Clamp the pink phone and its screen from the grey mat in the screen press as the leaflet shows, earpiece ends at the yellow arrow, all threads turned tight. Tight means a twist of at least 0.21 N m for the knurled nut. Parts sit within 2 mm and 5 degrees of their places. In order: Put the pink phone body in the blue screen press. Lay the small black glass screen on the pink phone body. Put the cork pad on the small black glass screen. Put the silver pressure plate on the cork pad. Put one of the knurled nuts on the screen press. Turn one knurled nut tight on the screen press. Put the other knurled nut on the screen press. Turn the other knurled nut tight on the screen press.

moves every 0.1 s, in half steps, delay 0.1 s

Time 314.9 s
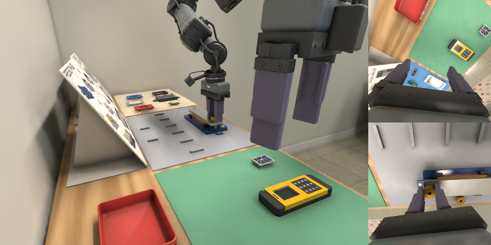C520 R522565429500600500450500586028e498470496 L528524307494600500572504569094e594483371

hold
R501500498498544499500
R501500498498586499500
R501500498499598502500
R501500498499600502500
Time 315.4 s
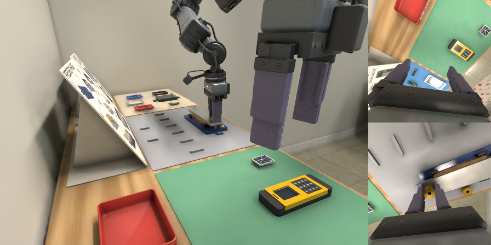C520 R522565429500600500499500600028e503474499 L528524307494600500572504569094e594483371

R501500498500602500500
R501500498500602500500
R501500498498600499500
R501500498498600499500
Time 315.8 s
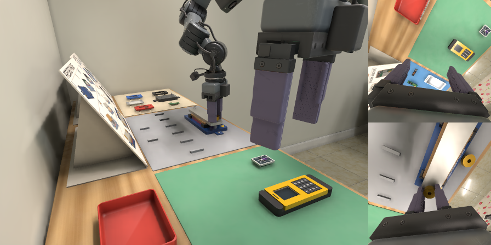C520 R522565429500600500570500571028e511480503 L528524307494600500572504569094e594483371

R501500498500600500500
R501500498500600500500
R501500498500600500500
R501500498500600500500
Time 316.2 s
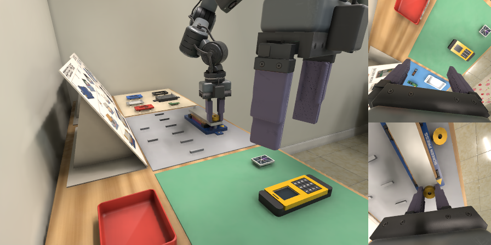C520 R522565430500600500600500501028e522485505 L528524307494600500572504569094e594483371

R501500498499600502500
R503500499500602500500
R503500499500602500500
R504500498500600500500
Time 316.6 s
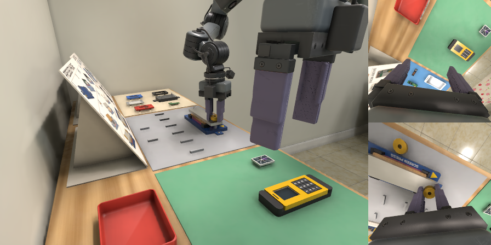C520 R522565430500600500572500430028e536489508 L528524307494600500572504569094e594483371

R504500498500600500500
R504500498500600500500
R504500498500600500500
R502500497500600500500
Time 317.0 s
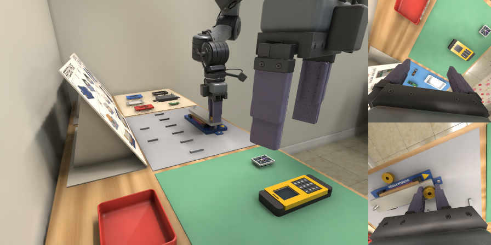C520 R522565430500600500502500400027e549491509 L528524307494600500572504569094e594483371

R501500498500600500500
R501500498500600500500
R501500498500600500500
R501500498500600500500
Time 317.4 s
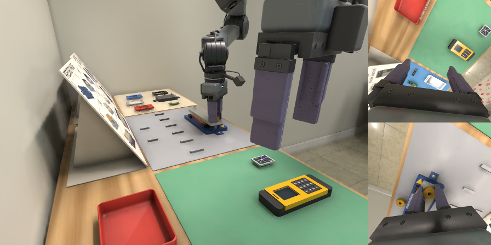C520 R522565430500600500431500427027e556491510 L528524307494600500572504569094e594483371

R503500499499600502500
R503500499499592502512
R503500499500556500500
R503500499500508500500e493498503
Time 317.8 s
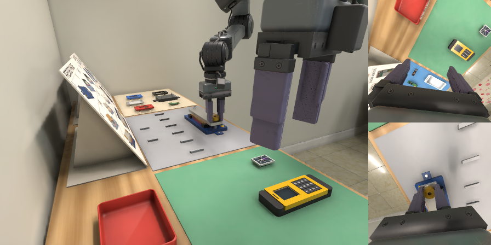C520 R522565430500600500402501482031e560491509 L528524307494600500572504569094e594483371

R503500499499456502500
R497500501499418502500
R498500499500402500500
R499500497500400500500
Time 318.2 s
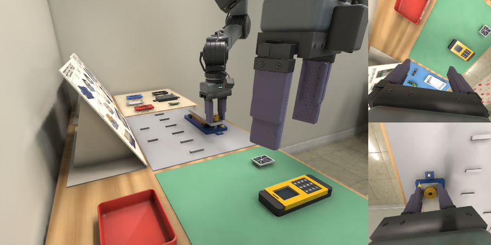C520 R523565430499600500424500435039e556490511 L528524307494600500572504569094e594483371

R498500499501400498500
R500500500501400498500
R501500498498402499500e467500492
R500500500498402499500
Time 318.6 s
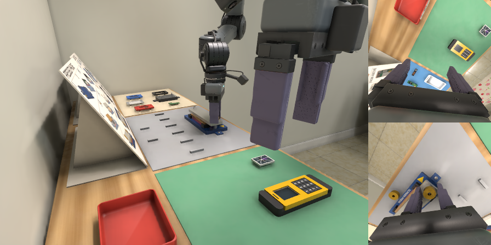C520 R523565429500600500491500400039e549490510 L528524307494600500572504569094e594483371

R497500501501402498500
R500500500501400498500
R501500498500402500500e442492490
R498500499500402500500
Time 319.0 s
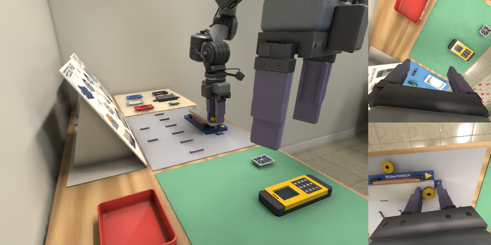C520 R523565429500600499564500423039e538489508 L528524307494600500572504569094e594483371

R497500501501402498500
R500500500501402498500
R500500500500402500500
R499500502500400500500
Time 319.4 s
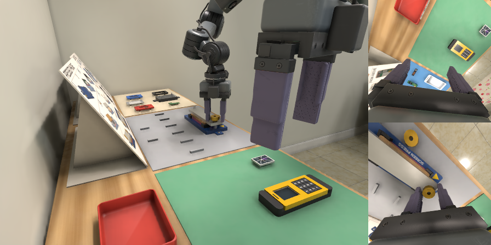C520 R522565429500600500599500489039e524486506 L528524307494600500572504569094e594483371

R500500500501400498500
R500500500501402498500
R500500500500402500500
R500500500500402500500
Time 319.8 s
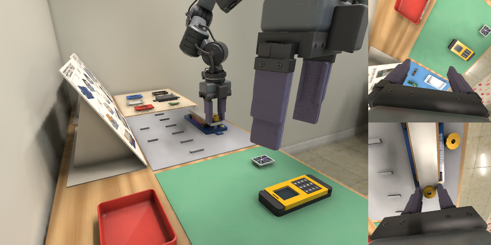C520 R522565429500600500579500562039e513480504 L528524307494600500572504569094e594483371

R500500500500402500500
R500500500501400498500
R500500500501400498500
R500500500500402500500
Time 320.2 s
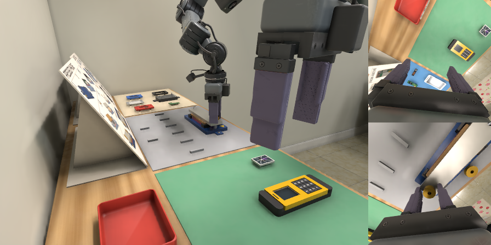C520 R522565429500600500513500599039e504475500 L528524307494600500572504569094e594483371

R500500500500402500500
R500500500500408500461
R500498500500442500500
R500500500500478500500
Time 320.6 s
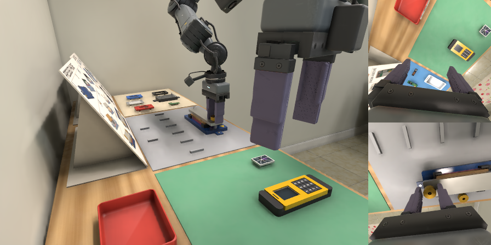C520 R522565429499600500452500588039e498470496 L528524307494600500572504569094e594483371

hold
hold
hold
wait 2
R501500498498542499500
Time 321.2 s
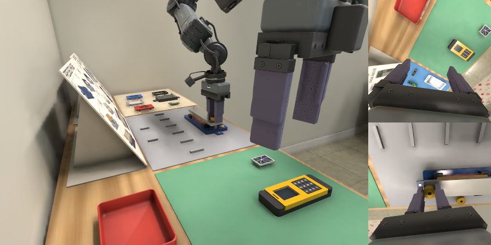C520 R522565429499600500450500587029e498470496 L528524307494600500572504569094e594483371

R501500498498586499500
R501500498498600499500
R501500498498600499500
R501500498498600499500
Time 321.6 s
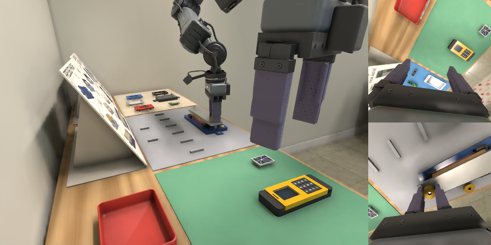C520 R522565429500600500509500600029e505476500 L528524307494600500572504569094e594483371

R501500498500600500500
R501500498500600500500
R501500498499602502500
R501500498499602502500
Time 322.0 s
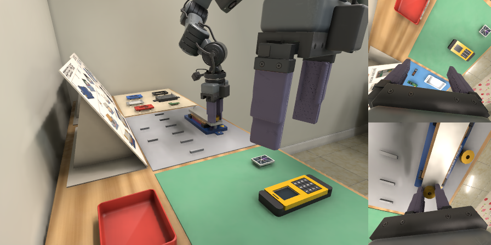C520 R522566429500600500577500564029e514481503 L528524307494600500572504569094e594483371

R501500498500600500500
R501500498497600501500
R501500498499600502500e551518513
R503500499500600500500
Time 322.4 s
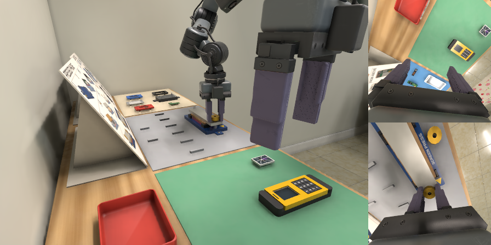C520 R522566430500600500600500491029e525486506 L528524307494600500572504569094e594483371

R503500499500600500500
R503500499500600500500
R504500498500600500500
R504500498500600500500
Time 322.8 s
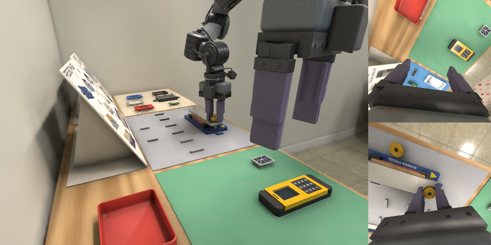C520 R522566430500600500565500424029e540489508 L528524307494600500572504569094e594483371

R504500498500600500500
R504500498500602500500
R504500498500602500500
R504500498500600500500e531502504
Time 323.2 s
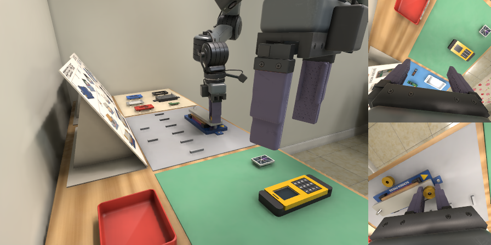C520 R522566430500600500492500400029e551490510 L528524307494600500572504569094e594483371

R504500498500600500500
R504500498500600500500
R504500498500600500500
R504500498500600500500
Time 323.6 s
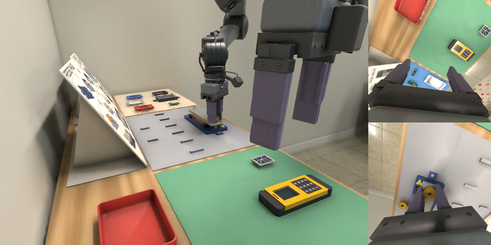C520 R522566430500600500424500435029e556490510 L528524307494600500572504569094e594483371

R504500498500594500510
R504500498500556500500
R504500498500508500500
R504500498498456499500
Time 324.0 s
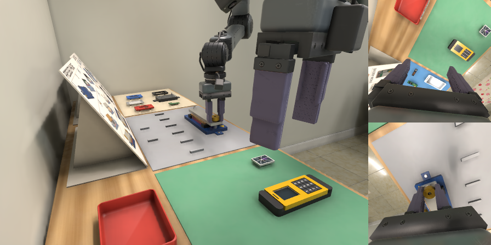C520 R522566430500600500402500482029e559490510 L528524307494600500572504569094e594483371

R504500498498416499500
R500500500500402500500e471500504
R497500501500398500500
R497500498500398500500
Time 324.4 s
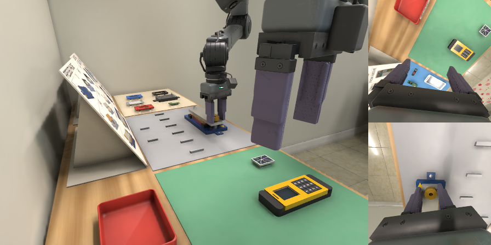C520 R523566430500600500430500429039e554490510 L528524307494600500572504569094e594483371

R499500497500400500500
R501500498500402500500
R500500500501402498500e463500490
R499500502501402498500
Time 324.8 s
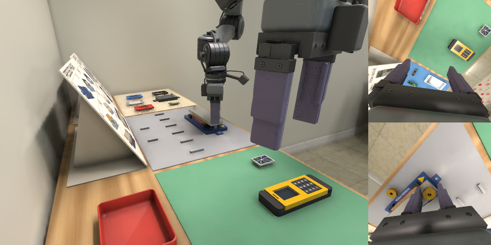C520 R523566429499600500501500400039e546490509 L528524307494600500572504569094e594483371

R498500499499400497500
R500500500501400498500e443492488
R500500500500402500500
R497500501500402500500
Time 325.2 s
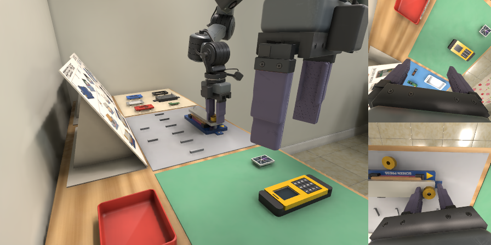C520 R523566429499600500571500430039e534488508 L528524307494600500572504569094e594483371

R500500500501402498500
R501500498501402498500
R500500500501402498500
R499500502500402500500
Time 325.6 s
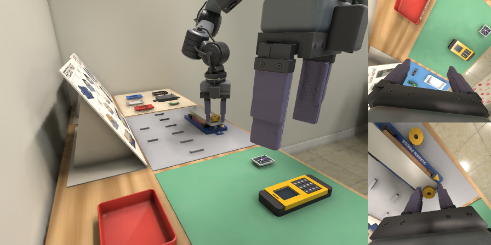C520 R523566429500600500600500499039e520484505 L528524307494600500572504569094e594483371

R500500500500402500500
R500500500501400498500
R498500499501400498500
R498500499500402500500
